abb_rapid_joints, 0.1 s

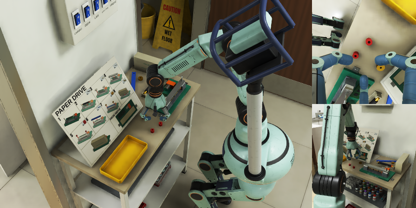R joints -19 2 114 -4 52 32, 366 126 72, 0 1 -100, 98 -18 0, 46, tips 0 -32 133, 27 16 132, -27 15 133. Torso joints 143. Base. Camera -7 1120 1272, 24 -65 -72, -94 -34 0
MoveAbsJ [-19.0,2.4,114.1,-4.3,52.4,31.7], vmax, fine, tool0;
g_MoveTo 46.4;
Set_thumb [0.0,-31.7,133.1];
Set_index [26.8,15.6,132.5];
Set_middle [-26.6,15.4,132.7];
Set_torso [142.8];
Set_base [0.0,0.0,0.0];

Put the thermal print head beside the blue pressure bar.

MoveAbsJ [-11.9,-1.8,114.7,-2.7,55.9,23.6], vmax, fine, tool0;
g_MoveTo 47.2;
Set_thumb [0.0,-31.8,133.4];
Set_index [26.9,15.9,132.3];
Set_middle [-26.8,16.0,132.6];
